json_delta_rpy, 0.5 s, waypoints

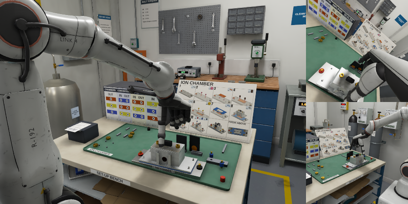R 578 -77 139, 3 -1 -100, 100 -5 3, 100, tips 21 -16 175, 22 149 176, 8 62 105, -14 57 94, -30 56 85. Base. Camera -169 -343 491, 88 40 -27, 40 -91 -3

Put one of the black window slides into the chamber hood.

{"arm": {"position": {"x": 16.3, "y": -1.7, "z": 8.4}, "rotation": {"roll": 0.1, "pitch": -0.4, "yaw": -0.9}, "grip": 0.55, "thumb": {"thumb_x": 0.2, "thumb_y": 17.8, "thumb_z": 2.0}, "index": {"index_x": 0.1, "index_y": -19.5, "index_z": 2.1}, "middle": {"middle_x": 0.5, "middle_y": 0.0, "middle_z": -0.3}, "ring": {"ring_x": -0.2, "ring_y": 0.1, "ring_z": -0.2}, "little": {"little_x": 0.4, "little_y": 0.1, "little_z": -0.1}}}
